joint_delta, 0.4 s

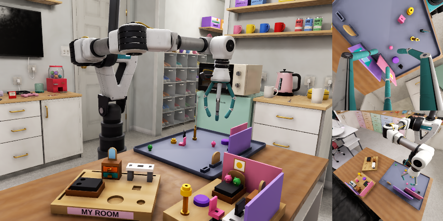R joints 104 9 -92 88 97 -89 -38, 606 95 149, -1 0 -100, -45 89 0, 67, tips 0 -40 199, 34 20 199, -35 20 199. Torso joints 268. Base. Camera 1124 -841 374, -64 74 -20, 75 66 3

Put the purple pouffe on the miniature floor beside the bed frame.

R463375482373469527463501t500500500i500500500m500500500 B500500500
